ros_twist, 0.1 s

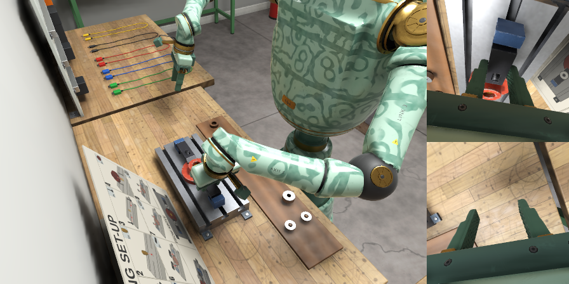R 392 -320 128, 30 -7 -95, -22 -98 0, 59. L 488 109 78, 0 -37 -93, 100 0 0, 30. Base. Camera 694 545 688, -33 -65 -69, -88 48 -3

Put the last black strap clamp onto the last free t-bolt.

right_twist: {linear: {x: 0.000, y: 0.000, z: 0.000}, angular: {x: 0.00, y: 0.00, z: 0.00}}
right_gripper: {position: 0.059}
left_twist: {linear: {x: -0.004, y: 0.001, z: -0.005}, angular: {x: 0.02, y: 0.00, z: -0.02}}
left_gripper: {position: 0.000}
cmd_vel: {linear: {x: 0.000, y: 0.000}, angular: {z: 0.00}}
